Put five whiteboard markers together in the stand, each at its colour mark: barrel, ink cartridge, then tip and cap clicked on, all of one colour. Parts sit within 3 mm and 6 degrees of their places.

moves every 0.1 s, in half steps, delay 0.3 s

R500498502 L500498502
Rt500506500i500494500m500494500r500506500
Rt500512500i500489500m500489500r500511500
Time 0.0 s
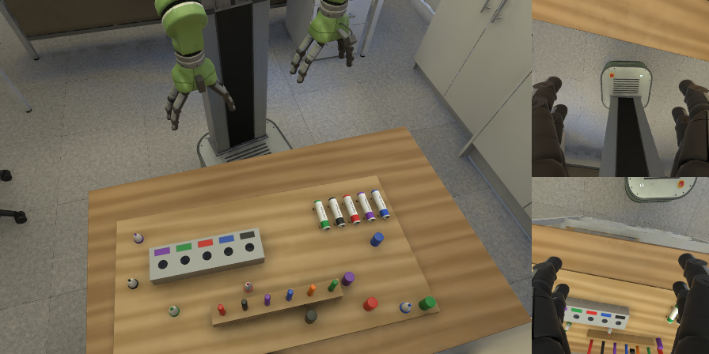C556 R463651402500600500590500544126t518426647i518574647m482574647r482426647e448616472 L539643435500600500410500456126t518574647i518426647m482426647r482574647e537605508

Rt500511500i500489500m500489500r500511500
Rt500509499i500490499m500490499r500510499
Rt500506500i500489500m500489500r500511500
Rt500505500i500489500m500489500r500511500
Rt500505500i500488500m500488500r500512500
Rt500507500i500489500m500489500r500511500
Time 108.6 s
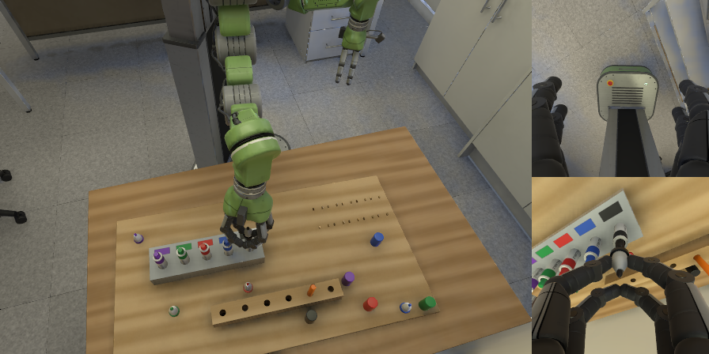C556 R492671328494597477597500474012t518486646i518514646m482505643r482493643e488650407 L573688492500600500473500404126t518574647i518426647m482426647r482574647e517650539

hold
R498500502500500502500
R497504503
R497508503
R499512504e501504506
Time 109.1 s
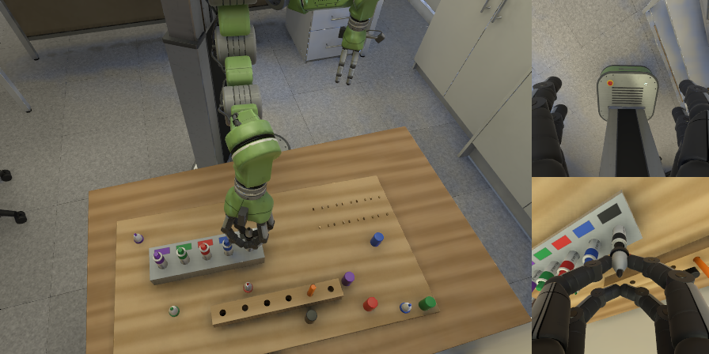C556 R492671328493597477597500474012t518486646i518514646m482505643r482493643e488651407 L573688492500600500473500404126t518574647i518426647m482426647r482574647e517650539

R500520502e500508510
R500528502
R498534502
R498530502
R499524504
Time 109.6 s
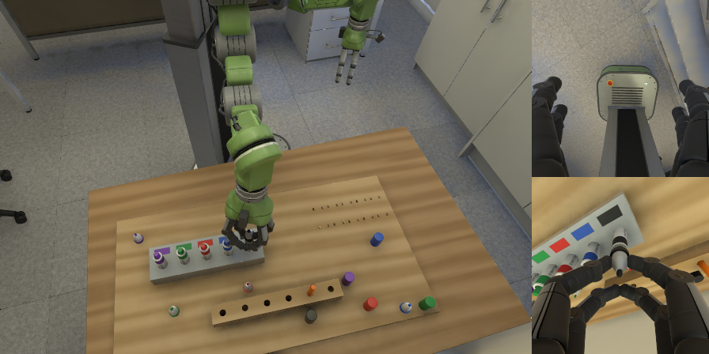C556 R492676328493597477597501474012t518486646i518514646m482505643r482493643e488653409 L573688492500600500473500404126t518574647i518426647m482426647r482574647e517649539

hold
hold
R498522502
R498524502t500515494i500479492m500488494r500512495
R497530503t500518492i500475489m500483491r500517492
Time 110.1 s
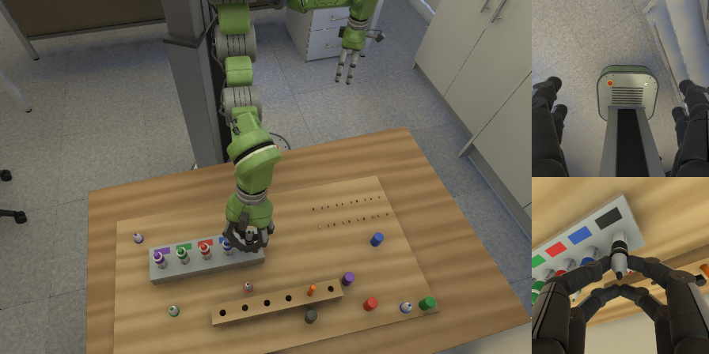C556 R492677328493597476597500474011t518485646i518513644m482505643r482493643e488654409 L573688493500600500473500404126t518574647i518426647m482426647r482574647e517649539

R497534503t501519491i500474488m500483490r500518491
R498534502
hold
hold
R497524503
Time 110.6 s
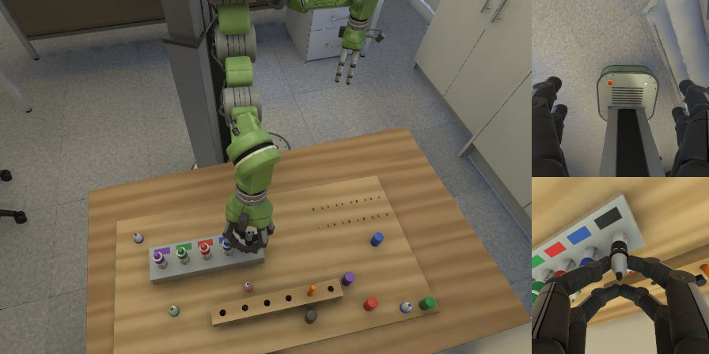C556 R492677328494597475597500474011t518486646i518513644m482504643r482494643e488655409 L573688493500600500473500404126t518574647i518426647m482426647r482574647e517649539

R497514503t500514494i500480492m500487493r500513493
R498504502t500505498i500493498m500495498r500505498
R498496502t500499500i500501500m500501500r500499500
R497494503t500499500m500501500r500499500
R499490504t500499500i500501500m500501500r500499500
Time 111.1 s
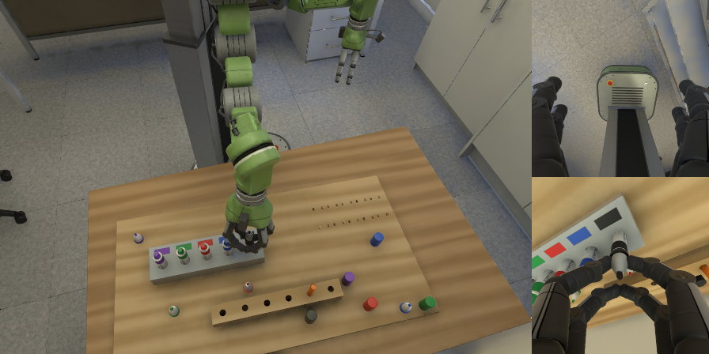C556 R492677328493597477596500474011t518485646i518513644m482505643r482494643e488654409 L573688493500600500473500404126t518574647i518426647m482426647r482574647e517650539

R499476504t500498500i500501500m500502500r500498500
R500458502498498502500t500494500i500506500m500508501r500492501
R504438501t500493500i500508501m500512502r500489502
R515424497496496501500t500496500m500512502r500489502
R539424490491490502500i500503502m500509502
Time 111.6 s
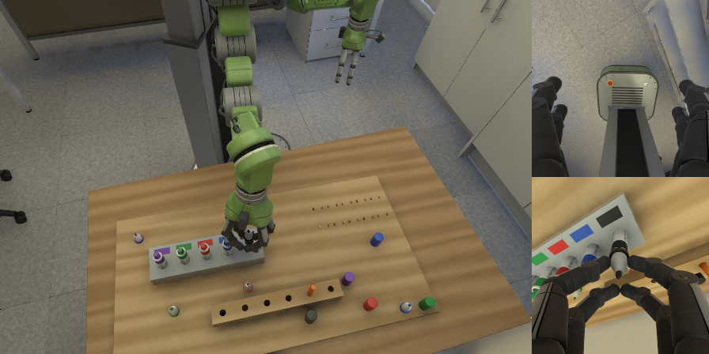C556 R492673328493597476597501474019t518481646i518517645m482509644r482489644e488651408 L573688492500600500473500404126t518574647i518426647m482426647r482574647e517649539

R563434484487486501500t500502500i500499501m500504501r500497501
R585456476485482503500t500501500i500498500m500497500r500502500
R596476473483480502500t500507498i500488496m500487496r500512497
R603494470484480500500t500500501i500498499m500499500r500501500
R603506470482482500500t500507498i500490497m500492497r500508497
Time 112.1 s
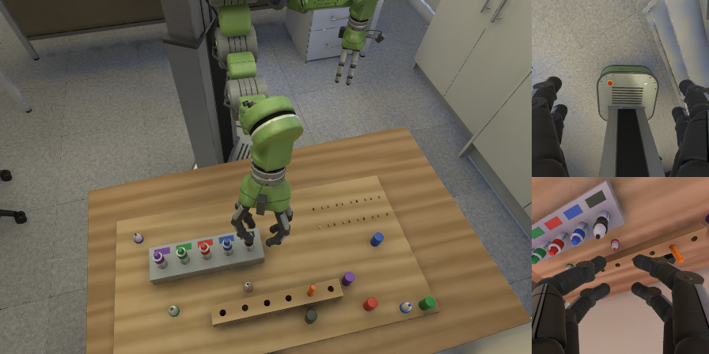C556 R505656324493594468599501483027t518478646i518522646m482520646r482480646e494643404 L573688492500600500473500404126t518574647i518426647m482426647r482574647e517649539

R603516470482480500500t500498501i500505502m500507502r500494502
R603522472482480500500r500494502
R601528472480480497500
R601532472481480496500
R598536473481480496500
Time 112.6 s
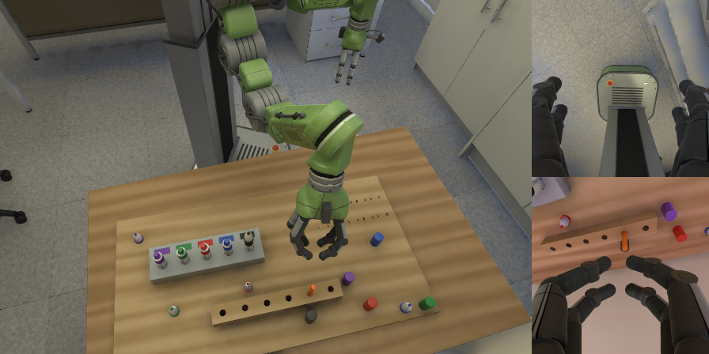C556 R532658315499589454600502501021t518481646i518518646m482517645r482482646e506647401 L573688492500600500473500404126t518574647i518426647m482426647r482574647e516649539

R596540473481480496500
R594546474481478496500
R594548474481478494500
R592552474481480494500
R588556475481480494500
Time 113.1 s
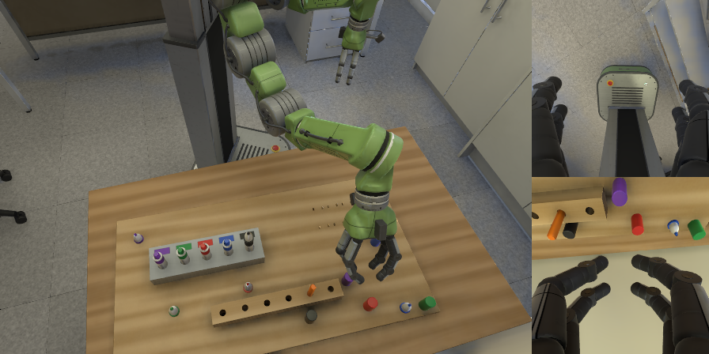C556 R558668307510580441598501518025t518479646i518520646m482520646r482479646e514651402 L573688492500600500473500404126t518574647i518426647m482426647r482574647e516649539

R581560477485482494500
R568560481487486493500
R546550488491490494500
R524540495
R508520500
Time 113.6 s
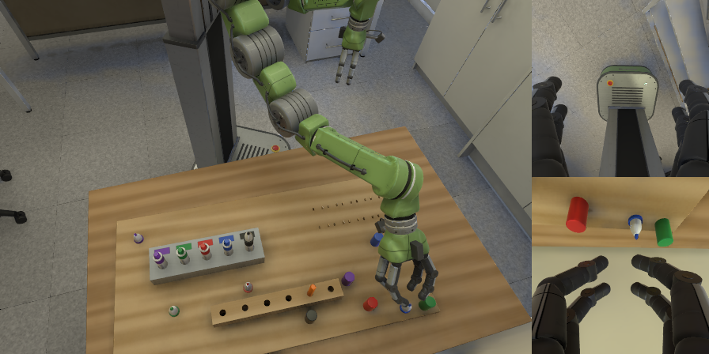C556 R581682300523571434594501533025t518479646i518520646m482520646r482479646e520651402 L573688492500600500473500404126t518574647i518426647m482426647r482574647e516649539

R500508502
hold
hold
hold
hold
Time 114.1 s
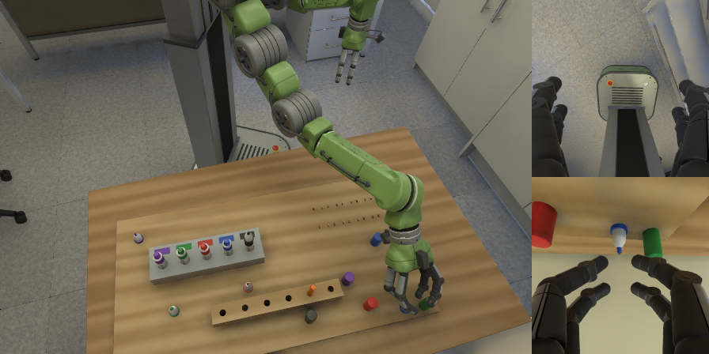C556 R584688299525570433594500535025t518479646i518520646m482520646r482479646e521651401 L573688492500600500473500404126t518574647i518426647m482426647r482574647e516649539

hold
R495496503
hold
hold
R500498502
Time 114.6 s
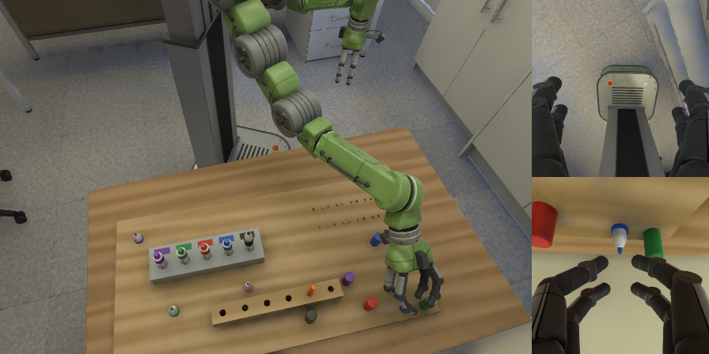C556 R584688299525570433594500535025t518479646i518520646m482520646r482479646e521651401 L573688492500600500473500404126t518574647i518426647m482426647r482574647e516649539

R500500500
R503510497
R504520493
R504528491498500500500
R503534495
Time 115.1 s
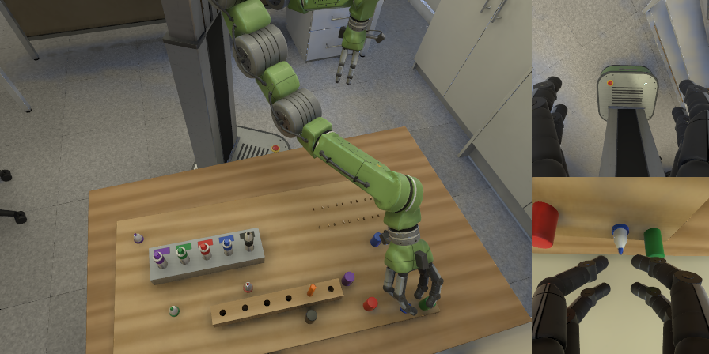C556 R584689298525570433594500535025t518479646i518520646m482520646r482479646e521650401 L573688492500600500473500404126t518574647i518426647m482426647r482574647e516649539

R500530498
R500524500t500502500i500498500m500499500r500502500
Rt500504500i500496500m500496500r500505500
hold
Rt500504500i500496500r500505500
